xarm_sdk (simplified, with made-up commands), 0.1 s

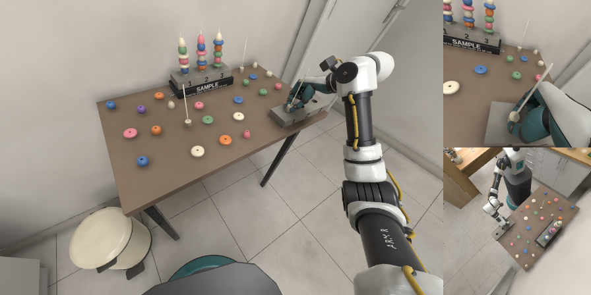R 605 -403 61, 2 32 -95, 100 -7 0, 7, tips 15 31 124, 16 61 125, 7 45 63, -10 42 56, -22 42 51. Base. Head -14 37. Camera 207 -26 409, 59 -19 -79, -24 -97 6
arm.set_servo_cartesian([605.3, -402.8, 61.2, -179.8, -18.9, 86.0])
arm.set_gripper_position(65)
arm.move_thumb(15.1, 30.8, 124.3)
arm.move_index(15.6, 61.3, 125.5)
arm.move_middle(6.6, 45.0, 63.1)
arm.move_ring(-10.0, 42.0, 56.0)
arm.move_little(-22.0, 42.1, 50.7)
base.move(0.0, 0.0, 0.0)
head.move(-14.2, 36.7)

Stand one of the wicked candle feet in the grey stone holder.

arm.set_servo_cartesian([605.4, -403.7, 53.8, -179.8, -18.9, 86.0])
arm.set_gripper_position(0)
arm.move_thumb(16.0, 42.4, 121.2)
arm.move_index(17.4, 49.6, 122.6)
arm.move_middle(6.6, 44.5, 63.4)
arm.move_ring(-10.1, 42.2, 55.9)
arm.move_little(-21.5, 41.7, 51.0)
